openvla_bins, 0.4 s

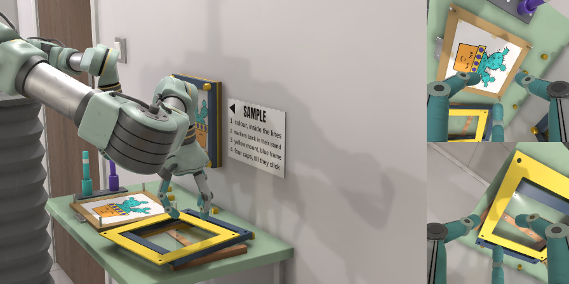R -42 139 1293, 14 94 31, -59 -17 79, 58, tips 0 -37 146, 32 19 147, -32 19 147. L -237 23 1628, 15 94 30, 10 -32 94, 58, tips 0 37 147, 32 -19 147, -32 -18 147. Base. Camera 545, -1 -97 -23

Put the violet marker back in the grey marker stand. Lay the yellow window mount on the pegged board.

128 141 134 120 116 137 104 128 128 128 128 128 128 128 128 128 148 156 79 120 77 119 104 128 128 128 128 128 128 128 128 128 128 128 128
